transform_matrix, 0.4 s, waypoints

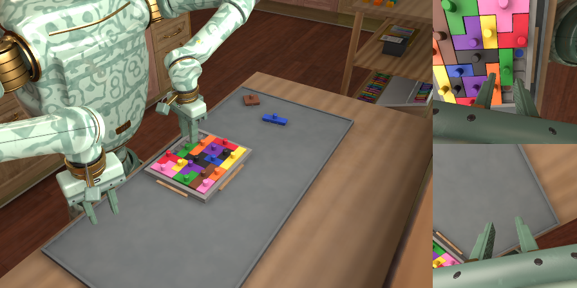R 434 -302 917, 0 0 -100, -35 -94 0, 34. L 381 39 874, -1 0 -100, -97 26 1, 30. Base. Camera 929 -578 1491, -47 63 -62, 82 57 -3
right matrix: 0.936 -0.352 -0.003 0.434 -0.352 -0.936 0.003 -0.302 -0.003 -0.002 -1.000 0.917; gripper: 0.034
left matrix: -0.260 -0.966 -0.010 0.381 -0.966 0.260 0.002 0.039 0.001 0.010 -1.000 0.874; gripper: 0.030
base: 0.000 0.000 0.000

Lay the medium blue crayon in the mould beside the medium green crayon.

right matrix: 0.936 -0.352 -0.004 0.434 -0.352 -0.936 0.002 -0.302 -0.004 -0.001 -1.000 0.917
left matrix: -0.259 -0.966 -0.014 0.443 -0.966 0.259 0.003 0.171 0.001 0.014 -1.000 0.879; gripper: 0.033
